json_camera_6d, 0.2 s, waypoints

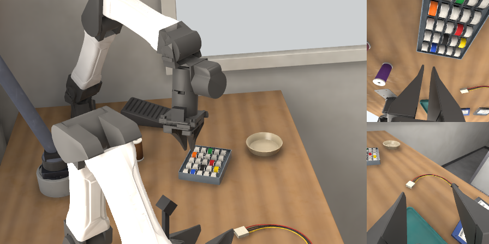R 51 195 1085, 68 -20 71, 72 -3 -70, 75. L 13 55 1399, -3 96 29, 95 12 -29, 14. Camera 859, -5 -85 -52
{"right": {"position": [0.051, 0.195, 1.085], "rotation": [-0.159, -0.980, -0.122, 0.716, -0.029, -0.698], "gripper": 0.075}, "left": {"position": [0.013, 0.055, 1.399], "rotation": [0.309, -0.269, 0.912, 0.951, 0.117, -0.288], "gripper": 0.014}}

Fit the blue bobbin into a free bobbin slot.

{"right": {"position": [0.051, 0.195, 1.085], "rotation": [-0.159, -0.980, -0.122, 0.716, -0.029, -0.698], "gripper": 0.075}, "left": {"position": [0.003, 0.028, 1.393], "rotation": [0.309, -0.269, 0.912, 0.951, 0.117, -0.288], "gripper": 0.048}}
